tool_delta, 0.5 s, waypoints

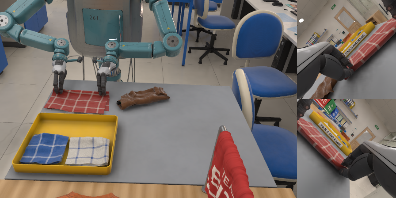R -357 661 1012, -1 87 -50, 10 -49 -86, 1, tips 14 35 124, 21 49 125, 4 53 125. L -170 659 1009, 0 87 -50, 12 49 86, 0, tips 15 -37 124, 22 -52 126, 4 -53 125. Base. Camera 685, 3 56 83, 100 -5 0

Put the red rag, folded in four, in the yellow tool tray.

R500493491512501500539t501484500i500525500m500521500 L500507492488502500540t500519500i499478499m500479501 B500500500
